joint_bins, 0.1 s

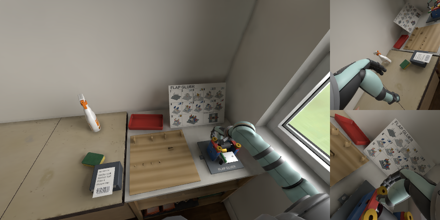R joints -9 47 13 115 60 -78 44, 391 -452 845, 1 3 -100, 98 -22 0, 20, tips 12 23 104, 18 55 106, 4 56 105. L joints -14 87 44 122 129 -89 26, 358 379 1119, 0 0 -100, -87 50 0, 64, tips 13 -1 104, 17 -78 106, 3 -77 105. Torso joints 264. Base. Head -22 36. Camera 126 -32 1399, 69 -30 -66, -37 -93 4

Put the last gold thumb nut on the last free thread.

129 127 128 129 126 125 133 16 128 128 128 128 128 128 128 128 128 128 128 128 128 128 128 128 202 128 128 128 128 128 128 128 128 128 128 128 128 128 128 128
